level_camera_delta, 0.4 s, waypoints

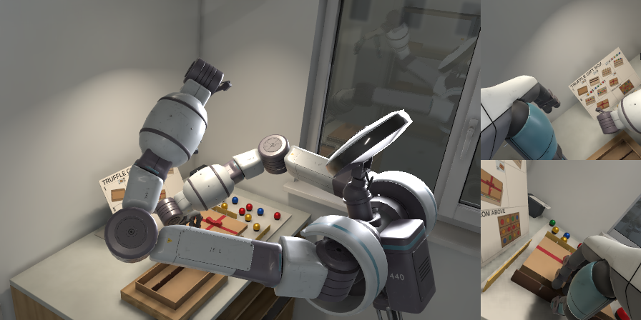R -122 1064 1580, 14 96 24, 50 -27 82, 12, tips 22 42 153, 33 74 155, 9 74 154. L -149 536 1265, 0 100 0, 77 0 -63, 119, tips 21 14 152, 30 -130 154, 6 -130 154. Base. Camera 1971, 3 42 91, 100 -7 0

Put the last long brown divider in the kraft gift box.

R500510500500500500499t500500500i500500500m500500500 L500500500 B500500500
